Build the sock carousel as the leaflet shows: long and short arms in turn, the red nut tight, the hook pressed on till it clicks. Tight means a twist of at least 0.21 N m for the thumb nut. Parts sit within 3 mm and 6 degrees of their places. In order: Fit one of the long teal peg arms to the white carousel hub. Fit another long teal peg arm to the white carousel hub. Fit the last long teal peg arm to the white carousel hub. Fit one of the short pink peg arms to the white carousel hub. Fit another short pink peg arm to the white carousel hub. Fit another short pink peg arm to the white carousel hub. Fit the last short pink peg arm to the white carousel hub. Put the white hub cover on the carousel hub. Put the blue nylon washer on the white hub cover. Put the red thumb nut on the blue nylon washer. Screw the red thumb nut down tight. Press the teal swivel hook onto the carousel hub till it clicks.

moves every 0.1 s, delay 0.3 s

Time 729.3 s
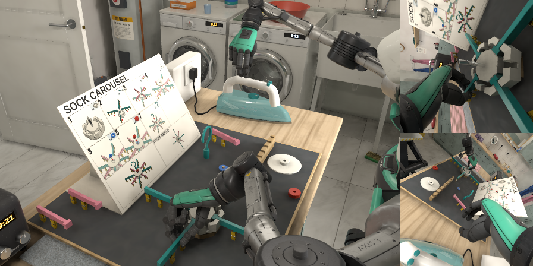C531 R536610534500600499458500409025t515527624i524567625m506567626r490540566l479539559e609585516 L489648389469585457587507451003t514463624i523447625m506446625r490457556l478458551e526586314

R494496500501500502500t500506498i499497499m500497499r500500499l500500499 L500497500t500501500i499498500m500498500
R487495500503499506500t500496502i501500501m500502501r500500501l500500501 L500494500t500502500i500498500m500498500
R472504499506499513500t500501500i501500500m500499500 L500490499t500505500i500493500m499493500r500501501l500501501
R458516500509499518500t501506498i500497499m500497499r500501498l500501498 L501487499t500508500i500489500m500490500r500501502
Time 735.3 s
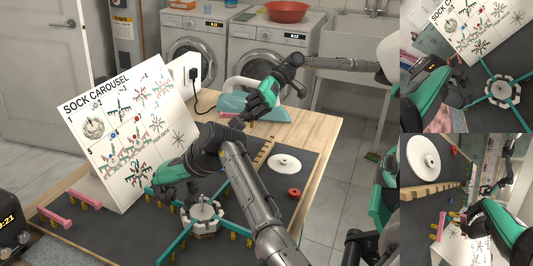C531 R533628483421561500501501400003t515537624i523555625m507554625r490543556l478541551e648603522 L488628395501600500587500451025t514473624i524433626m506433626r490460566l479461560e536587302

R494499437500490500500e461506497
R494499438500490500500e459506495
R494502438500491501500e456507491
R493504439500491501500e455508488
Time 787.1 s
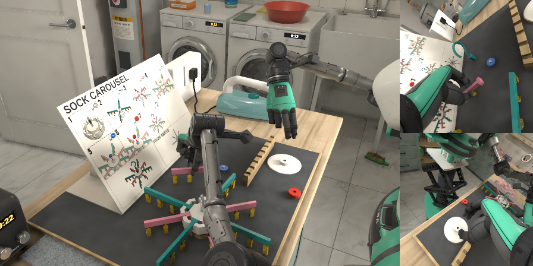C531 R563630474521598497489499401035t515522624i523572625m507572625r490541566l479539559e629603481 L495644449480598498508500400005t515464624i524444625m507445625r490460566l479461560e514622347

L500486500r500500497e495488500
L499492500m499512494r500500497l500500498
Lr500500497l500500498
hold
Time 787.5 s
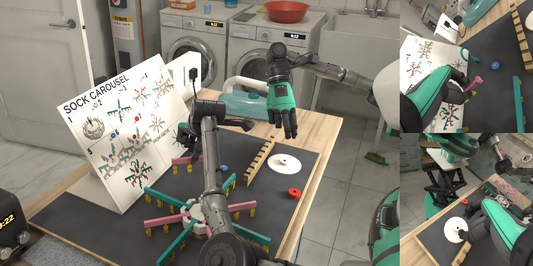C531 R563630474521598497489499401035t515522624i523572625m507572625r490541566l479539559e629603481 L495636449480598498508500400003t515461624i523443625m507445625r490460562l479461556e513617348

Lr500499497l500499498
L501499499500501500500
L501499496500505500500
L500498493501511500500t502479491i499510496r500499499l500499499
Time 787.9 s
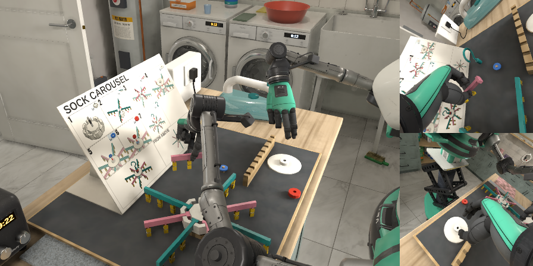C531 R563630474521598497489499401035t515522624i523572625m507572625r490541566l479539559e629603481 L495635449480598498508500400003t515461624i523443625m507445625r490460559l479461553e512616348

L500500488501519500500
L501501484501527500500
L500503482501531501500r499499499l500499499
L500504481501533500500
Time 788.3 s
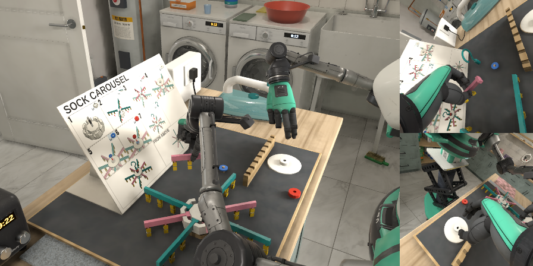C531 R563630474521598497489499401035t515522624i523572625m507572625r490541566l479539559e629603481 L495635448480598500500500400003t515461624i523443625m507445625r490459557l479459552e512617346

L500504481501534499500
L500504481501534499500
L501505482501533499500
L501504482501533499500
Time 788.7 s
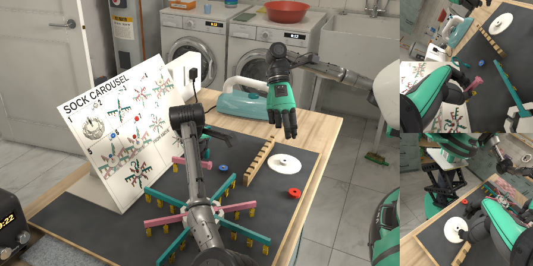C531 R563630474521598497489499401035t515522624i523572625m507572625r490541566l479539559e629603481 L495636440482598512454502411003t515462624i524443625m507445625r490458556l478458551e509619340

L500505482501533499500
L500505483501533499500e498486507
L500506485501528499500e495481505
L500505488500523499500e496481504
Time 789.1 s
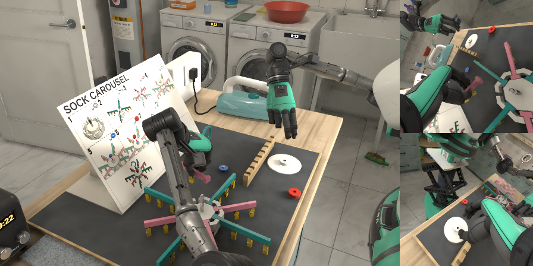C531 R563630474521598497489499401035t515522624i523572625m507572625r490541566l479539559e629603481 L496638433490597521418504443003t515462624i524443625m507445625r490458556l478458551e509618340

L499505491500515499500e498487504
L500506495499508499500
L500504498
hold
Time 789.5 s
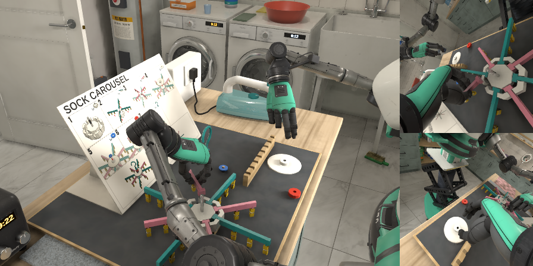C531 R563630474521598497489499401035t515522624i523572625m507572625r490541566l479539559e629603481 L496640428500597525403506477003t515462624i524443625m507445625r490458556l478458551e507611342

hold
hold
L499501500499502499500
L497503500499503499500
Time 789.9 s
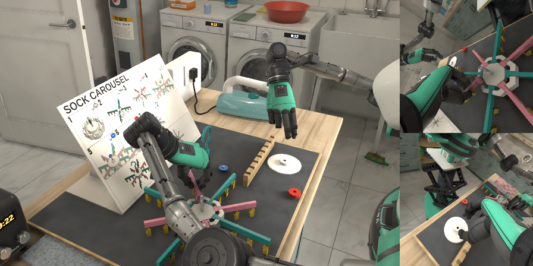C531 R563630474521598497489499401035t515522624i523572625m507572625r490541566l479539559e629603481 L496642427502597524402507481003t515462624i524443625m507445625r490458556l478458551e507611343

L498504500499502499500
L500505500
L500507500
L500508499
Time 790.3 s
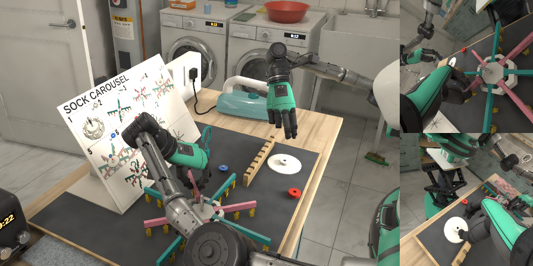C531 R563630474521598497489499401035t515522624i523572625m507572625r490541566l479539559e629603481 L496643427504597523402508484003t515462624i524443625m507445625r490458556l478458551e508610344

L500508499
L500507500
L500505500
L500503500
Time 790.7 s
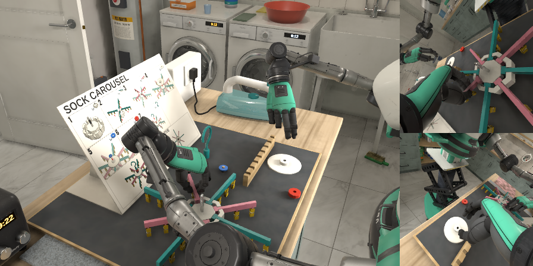C531 R563630474521598497489499401035t515522624i523572625m507572625r490541566l479539559e629603481 L496646427504597523402508484003t515462624i524443625m507445625r490458556l478458551e509611345

hold
hold
Rt500499501i500502501 Lt502480492i498509497m498513493r500499500
Rt500492502i499510502m499492496
Rt500480502i496522502m498476477
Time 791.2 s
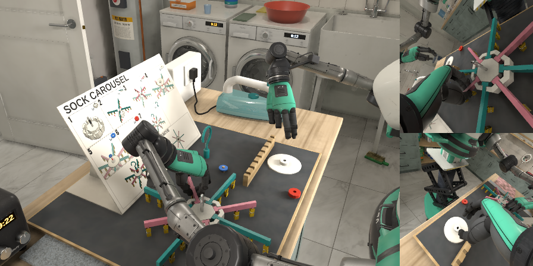C531 R563630474521598497489499401035t515522624i523572625m507572625r490541566l479539559e629603481 L496648427504597523402508484003t515461624i524443625m507445625r490458556l478458551e509612345

Rt500472499i495526499m499475462
Rt500475497i494521496m502485462
Rm501495478
Ri497505498m500497491
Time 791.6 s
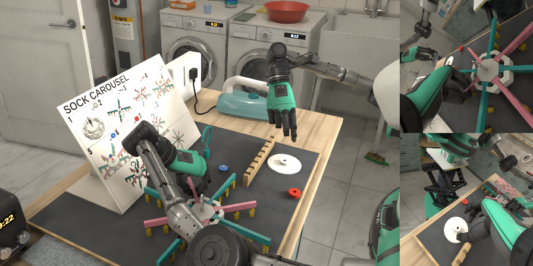C531 R563630474521598497489499401054t515502626i520595627m505548601r490541566l479539559e629603481 L496648427504597523402508484003t515462624i523443625m506445625r490457556l478458551e509612345

Rm500499494
Rm500500495
Rt501510502i500495502 L500500500501500500500t501490496i499505498m500506497
Rt500515502i500489502 L501500499503500501500t499500500i500501500m500501500
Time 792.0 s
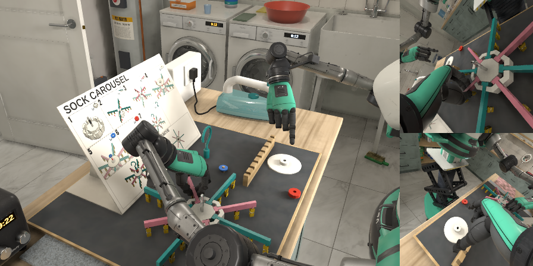C531 R563630474521598497489499401071t515488623i515605624m506543577r490541566l479539559e629603481 L496648427504597523402508484003t515462624i523443625m506445625r490457556l478458551e509612345

Rt500515499i500489501 L501500499503500501500t500501500i500499500m500499500
Rt500510494i500488496 Lt500501500i500498500m500498500
Rt500509488i500490491 L500499500501500500500t500501500i500497500m500498500
Rt501510484i500488484 L500497500t500502500i500497500m500497500
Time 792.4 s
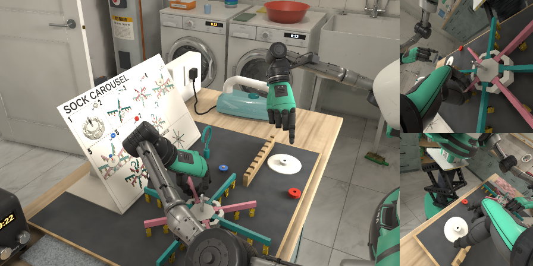C531 R563630474521598497489499401052t515502625i515595626m506543574r490541566l479539559e629603481 L496647427503597525402507484006t515464624i523443625m506444626r490457556l478458551e508613343

Rt501510488i501489486 L500492500t500508500i500492500m500491500r500501502l500502503
Rt500506493i501490492 L500488500t500508500r500502506l500501503
Rt500503498i501497498 L499486498500499500500r500501505l501502506
Rt500504499i500497499 L497487495499496500500l501500504
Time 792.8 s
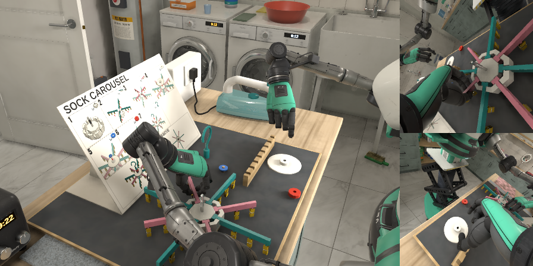C531 R563630474521598497489499401030t516515609i516578610m506543574r490541566l479539559e629603481 L496646427503596526402507484014t515467624i523438625m506439626r490458557l478459551e508613343

Ri500497499m500500499 L491488488498489500500r500500502l500500503
Rt500501500i500498500m500501500 L484489479497480500500r500500502l500500502
Rt500501500i500498500m500501500 L479489471496474499500r500500502
Rt501505499i501494498m500500498r500500498l500500498 L476489468495471498500r500500502
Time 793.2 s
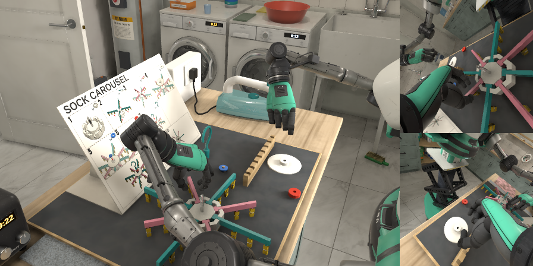C531 R563630474521598497489499401023t516520606i517573607m506543574r490541566l479539559e629603481 L494641425501597525403507477024t515473624i523433625m506434626r490459562l478460557e506612340

Rt500499500i500499500m500499500r500500501l500500501 L474490467495469498500r500500502l501500501e491503456
Rt500499500i499502501l500500501 L474490467495468498500
Ri499504501 L474490467496468497500r500501501l500501501
L474491467496469497500r500501501l500501501
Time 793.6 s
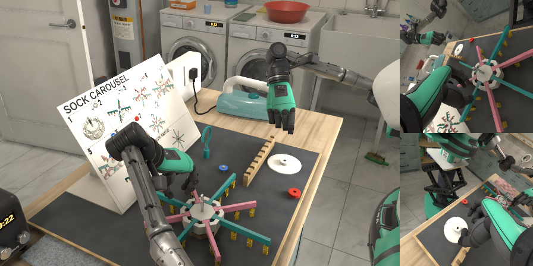C531 R563630473521598497489499401018t517523606i517568606m506544573r490541565l479539558e629603481 L485637413495598518417506445025t515473624i523433625m506434626r490459564l478460558e503615327

R500499499 L474492466496469496500
R500498498 L473491466497469496500
R499509496500497500500 L473491467497469496500
R499528494501493500500 L474491467497469495500
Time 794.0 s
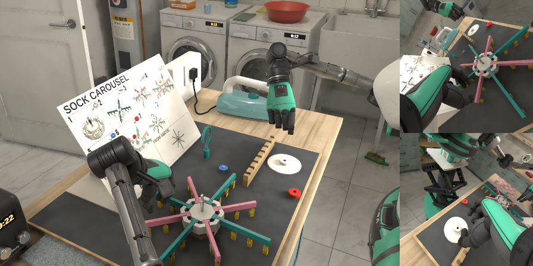C531 R563630473521598497489499401021t516521606i517572607m506543574r490541566l479539560e629603481 L473633397493599507456503410025t515473624i523433625m506434626r490460566l478461560e501616306

R499541494501490500500 L476492470498472495500
R499540494500489500500 L479493474499476496500
R500531496500491500500 L485495481499482497500
R500520498500495500500 L490496486499488498500
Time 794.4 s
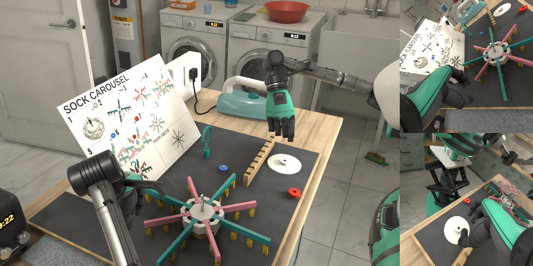C531 R563640472521598499497500400021t516521606i517572607m506543574r490541566l479539560e629606481 L462630383498600501498501400025t515473624i523433625m506434626r490460566l478461560e502614295

R500511499 L494498492500493499500
L497499497500497500500
R500501500 L500500500
hold
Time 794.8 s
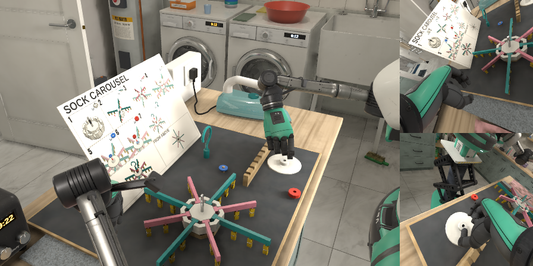C531 R563649470522598501506499400021t516521606i517572607m506543574r490541566l479539560e627609480 L458628377501600500518500402025t515473624i523433625m506434626r490460566l478461560e503613290

hold
hold
hold
R500499499
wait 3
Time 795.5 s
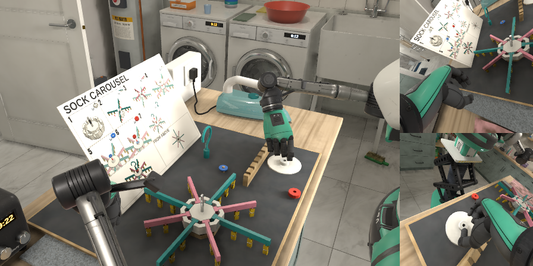C531 R563650470521598501506499400021t516521606i517572607m506543574r490541566l479539560e627609480 L458628377501600500519500402025t515473624i523433625m506434626r490460566l478461560e503613290

R499505500
R499510500
R500515500
R500516500
R500514500
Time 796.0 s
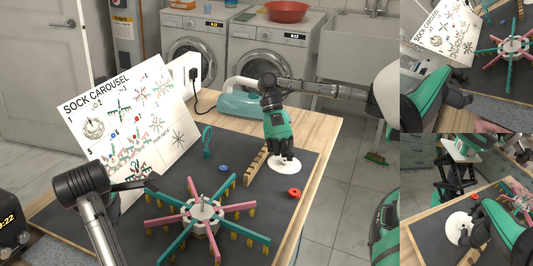C531 R562650470521598501505500400021t516521606i517572607m506543574r490541566l479539560e627609480 L458628377501600500519500402025t515473624i523433625m506434626r490460566l478461560e503613290

R500509500501500501500t500502500i500497500
R500506500t501505500i501495500
hold
R500501500i501495500
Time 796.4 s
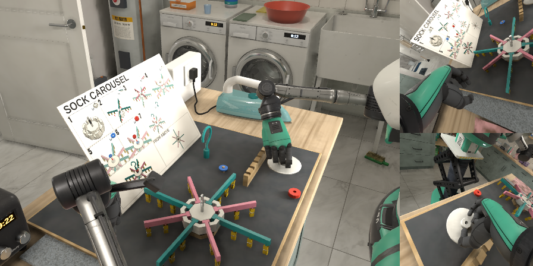C531 R562657470521598501505499400021t516521606i517572607m506543574r490541566l479539560e627611480 L458628377501600500519500402025t515473624i523433625m506434626r490460566l478461560e503613290

Rt500502500i500495500
Rt500502500i499500500
Rt500499500i500499499r500500499
Rt500501499i501497498m500501498r500500498l500500498
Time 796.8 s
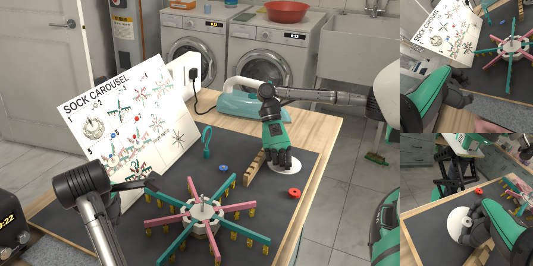C531 R562658470521598501505500400014t517526606i517566608m506543574r490541566l479539560e627611479 L458628377501600500519500402025t515473624i523433625m506434626r490460566l478461560e503613290

Rt500504498i501494497m500500497r500500497
Ri501494498m500500497r500500497l501500497
Rt500505499i501494499m500500497r500500497
Rm500500497r500500497l501501498
R500498499m500500497r500500497l501500498
R500496499m500500497r500500497l500500498
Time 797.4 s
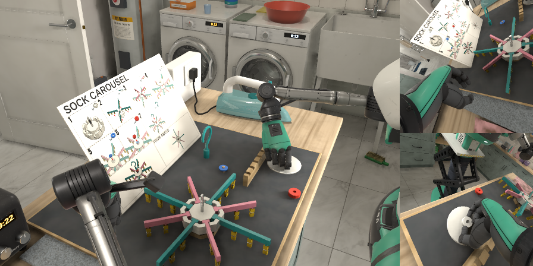C531 R562658470521598501505500400013t517527606i518565607m506543571r490541564l479539557e627611480 L458628377501600500519500402025t515473624i523433625m506434626r490460566l478461560e503613290

R501494500
R501492500m500500497r500501497l500500498
R500488500
R500484500m500501497r500501498l500501498
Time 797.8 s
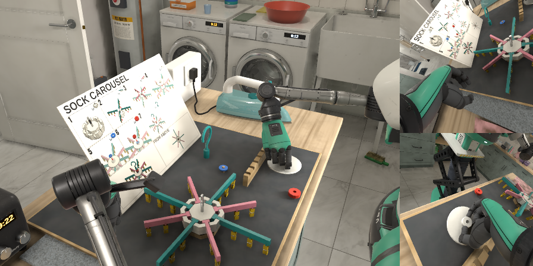C531 R562657470521598501505500400012t517527607i518565608m506544567r490540560l479540554e628611480 L458628377501600500519500402025t515473624i523433625m506434626r490460566l478461560e503613290

R500484500
R500487500
R500492500r500501499l500501499
hold
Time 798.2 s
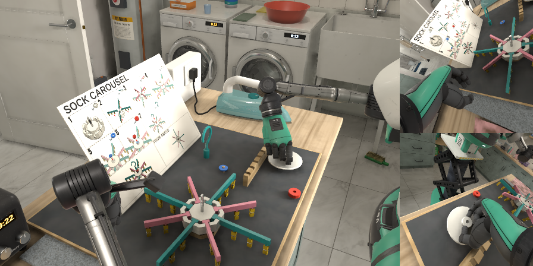C531 R562653470521598501506500400012t517527607i518565608m506544564r490541557l479540552e628610480 L458628377501600500519500402025t515473624i523433625m506434626r490460566l478461560e503613290

hold
hold
R497497497
R494494493499501500500
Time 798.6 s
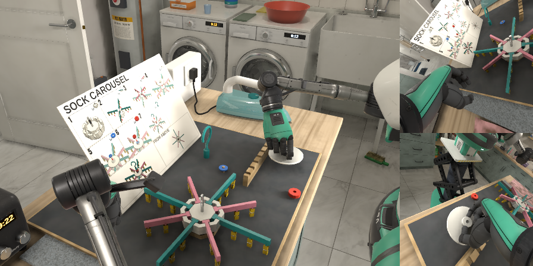C531 R562649470521598501506500400013t517527607i518565608m506545563r490542556l478542551e627609480 L458628377501600500519500402025t515473624i523433625m506434626r490460566l478461560e503613290

R486491485499503500500
R478489478500505500500
R470486469500507500500
R464483463500509500500
R461482459500510500500e467506497
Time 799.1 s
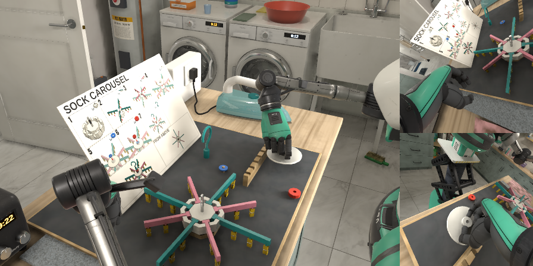C531 R558647466521598500503499400013t517527607i518565608m506545563r490542556l478542551e623611480 L458628377501600500519500402025t515473624i523433625m506434626r490460566l478461560e503613290

R460482458500510500500e465504496 Le500497497
R460483458499510500500e464503493
R460483458499510500500
R460483459500511501500
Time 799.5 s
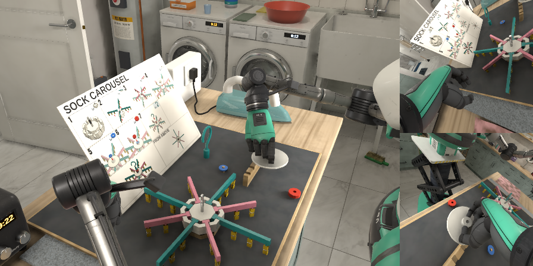C531 R543640451521598498490500400013t517527607i518565608m506545563r490542556l478542551e609614478 L458628377501600500519500402025t515473624i523433625m506434626r490460566l478461560e503613290

R460483459500511501500 L500500499
R460483459500510501500
R460484458500510500500
R460487458500510500500
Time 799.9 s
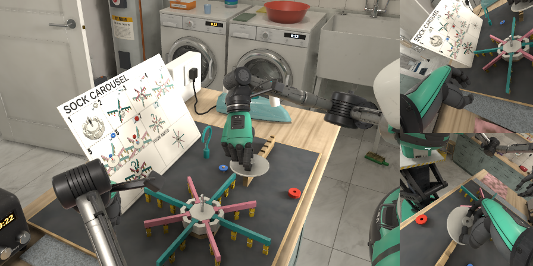C531 R529634435521598495477500403013t517527607i518565608m506545563r490542556l478542551e597615475 L458628377501600500518500402025t515473624i523433625m506434626r490460566l478461560e503612290

R461491461500510501500t501505497m500501500r499501500e467492481
R468500468500508501500e476495484
R476508476500506501500
R487514487499504501500
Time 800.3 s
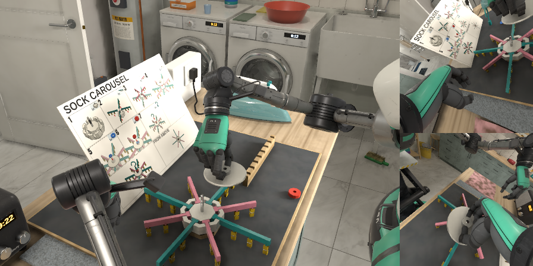C531 R510627415521597492462500407013t517527607i518565608m506545563r490542556l478542551e577612465 L457628377501600500519500402025t515473624i523433625m506434626r490460566l478461560e503612290

R496514496
R500509501
hold
R500500500
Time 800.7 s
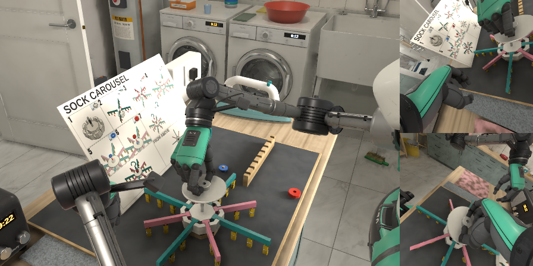C531 R502630406520597490455500411013t518527607i518565608m506545563r490543556l478542551e573613461 L457628377501600500519500402025t515473624i523433625m506434626r490460566l478461560e503612290

hold
R500500500501500501500
R500501502502500502500
R499503504502500502500
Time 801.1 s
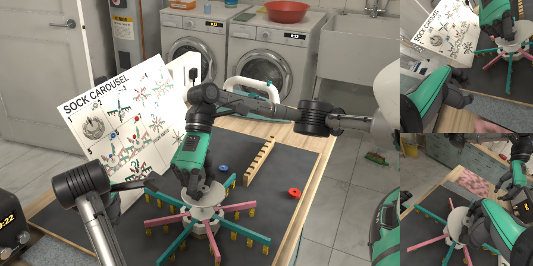C531 R502632407519598489455499411013t518527607i518565608m506545563r490543556l478542551e574614461 L457628377501600500519500402025t515473624i523433625m506434626r490460566l478461560e503612290

R499506503
R499510502501500501500
R500513500
R501516500
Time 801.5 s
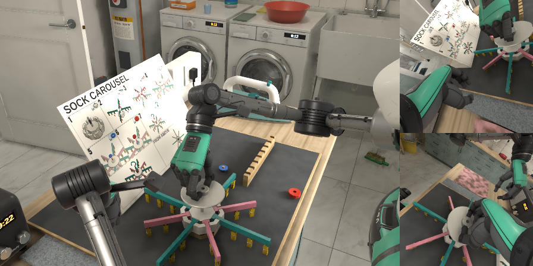C531 R501633408517598492455500411013t518527607i518565608m506545563r490543556l478542551e574614462 L458628377501600500519500402025t515473624i523433625m506434626r490460566l478461560e503612290

R501517500
R500517500
R500516500
R500514500
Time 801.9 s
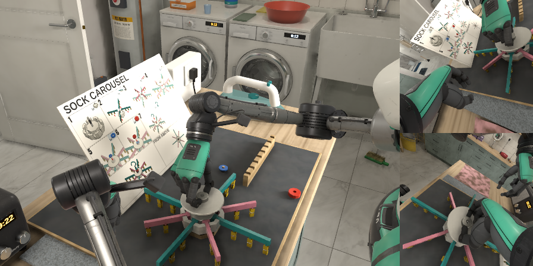C531 R501640408517598492455501411013t518527607i518565608m506545563r490543556l478542551e576617462 L457628377501600500519500402025t515473624i523433625m506434626r490460566l478461560e503612290

R500510500
R500506500
R500503500
hold
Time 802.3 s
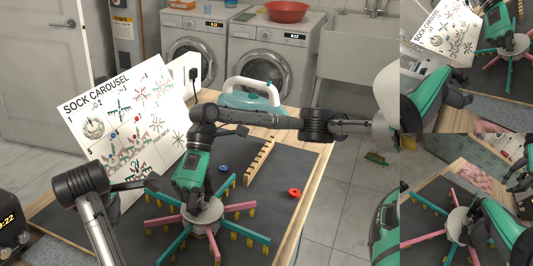C531 R501646408517598492455501411013t518527607i518565608m506545563r490543556l478542551e577619461 L457628377501600500519500402025t515473624i523433625m506434626r490460566l478461560e503612290

hold
R501499500500502500500t500503498i500495498
R501499500500504500500t500501499i500498499
Rt500499500i500501500
